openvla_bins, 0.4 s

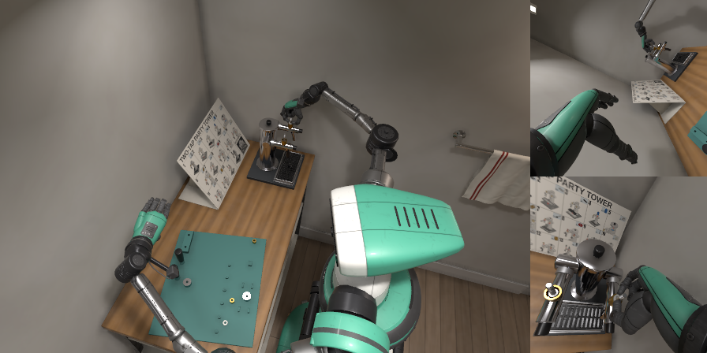R 111 -233 1588, -4 76 65, -80 -42 44, 4, tips 18 32 107, 18 58 108, 6 44 63, -10 43 57, -22 42 51. L -323 139 1084, -26 3 97, -40 91 -13, 96, tips 15 12 123, 21 -106 124, 4 -106 125, -13 -107 122, -28 -104 102. Base. Camera 2084, 2 -65 -76

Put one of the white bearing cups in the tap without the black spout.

128 128 128 128 128 128 17 128 124 130 127 133 130 128 128 128 128 128 128 128 128 128 128 128 128 128 128 128 255 128 128 128 128 128 128 128 128 128 128 128 128 128 128 128 128 128 128
